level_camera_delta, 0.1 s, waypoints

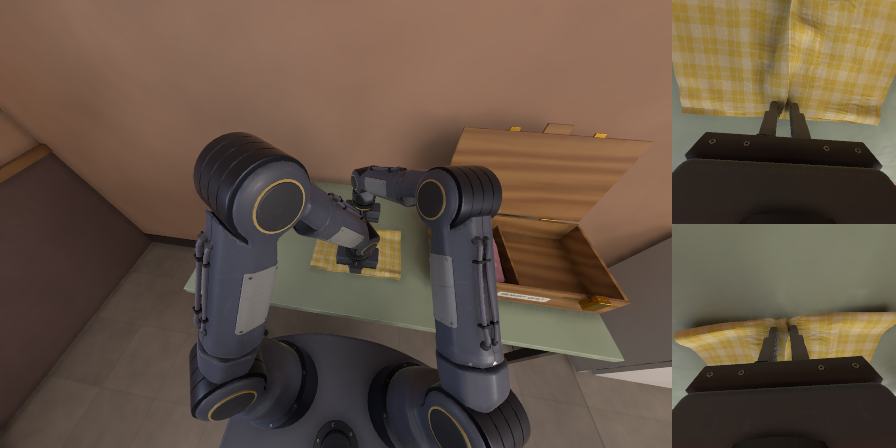R 83 637 475, -1 100 -5, 99 0 -16, 16. L 61 636 329, 3 99 15, 99 0 -16, 17. Base. Camera 651, 0 79 62, 100 0 0

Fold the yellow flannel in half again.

R502504498500500499496 L502504498500500500496 B500500500
